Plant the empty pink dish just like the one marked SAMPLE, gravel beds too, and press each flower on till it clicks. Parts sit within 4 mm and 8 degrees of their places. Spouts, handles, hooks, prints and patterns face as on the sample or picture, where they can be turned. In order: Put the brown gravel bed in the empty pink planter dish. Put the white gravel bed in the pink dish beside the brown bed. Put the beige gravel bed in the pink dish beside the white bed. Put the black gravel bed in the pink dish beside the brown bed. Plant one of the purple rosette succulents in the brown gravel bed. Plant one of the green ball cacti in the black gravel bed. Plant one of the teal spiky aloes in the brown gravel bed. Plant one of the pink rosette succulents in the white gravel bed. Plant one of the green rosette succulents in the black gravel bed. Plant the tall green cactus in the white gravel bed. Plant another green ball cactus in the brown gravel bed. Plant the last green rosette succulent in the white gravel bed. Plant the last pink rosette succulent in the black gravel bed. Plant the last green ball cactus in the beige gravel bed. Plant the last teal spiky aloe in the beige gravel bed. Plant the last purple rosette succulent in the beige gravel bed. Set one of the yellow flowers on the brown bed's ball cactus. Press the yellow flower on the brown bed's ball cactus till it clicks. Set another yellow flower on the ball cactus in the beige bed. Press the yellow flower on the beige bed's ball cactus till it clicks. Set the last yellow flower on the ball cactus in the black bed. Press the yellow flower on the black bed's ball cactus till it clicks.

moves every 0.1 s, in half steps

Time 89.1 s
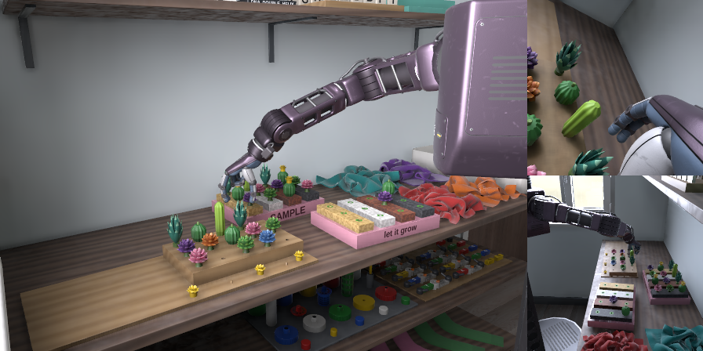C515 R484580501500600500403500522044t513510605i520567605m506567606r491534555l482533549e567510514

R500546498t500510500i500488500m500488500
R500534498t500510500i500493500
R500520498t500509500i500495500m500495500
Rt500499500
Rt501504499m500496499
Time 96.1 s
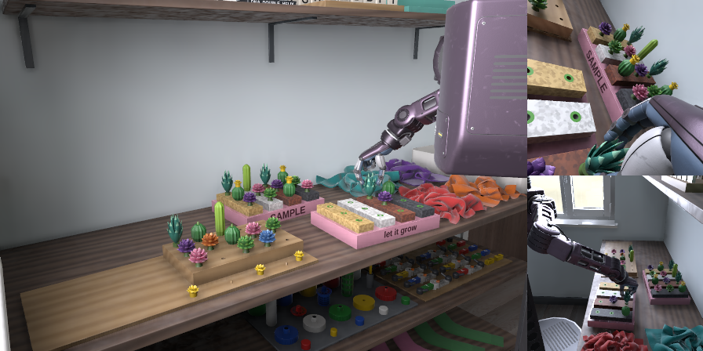C515 R574582545500600499405500530032t512516605i520560605m506560605r492535547l482535542e637505499

R497468495t500484500i500518500m500518500r500500503l500498502
R489448490t500487500i500515500m500515500r500499503l500498504
R477438482t501492499r500499506l500499503
R447454465m500502500l500500505
R419476448500498500500r500499503
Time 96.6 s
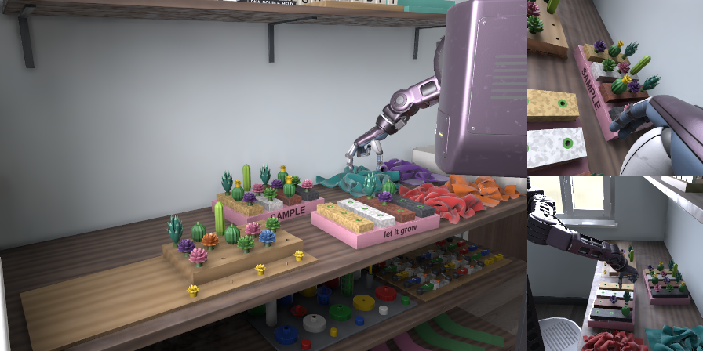C515 R567570540500600499405500530060t513503604i520575605m506576605r492534553l482533548e638497499

R401494437500496500500r500500502e454474535
R398502432500496500500e447492538
R400508431r500500501l501500501e445512537
R402508431500498500500e443524537
R400510431500496500500e435530538
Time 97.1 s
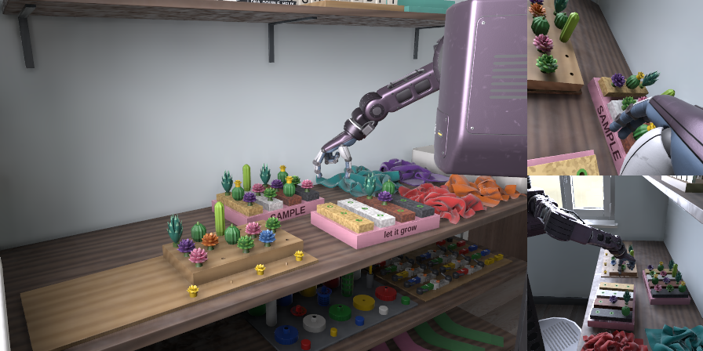C515 R542571523501600499404501527060t513503604i520575605m506576606r492533555l482533550e625496508

R400510433
R401510435500498502500
R404510433500498500500
R402510433500498500500
R402512433502496500500
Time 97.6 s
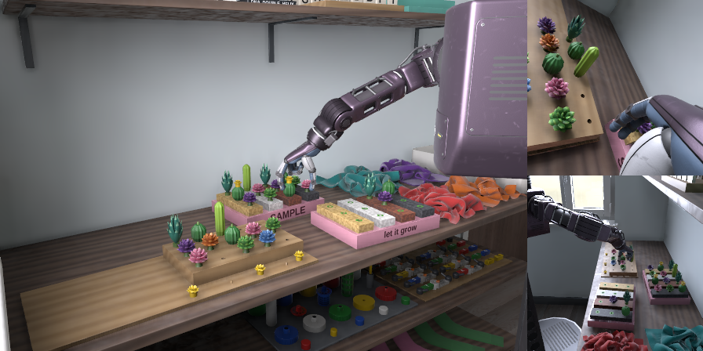C515 R517574506500600499403501525060t513503604i520575605m506576606r492533555l483533550e602502516

R404514433
R407516436500498500500e386518501
R411522439e386516493
R418530444500498502500
R440536458
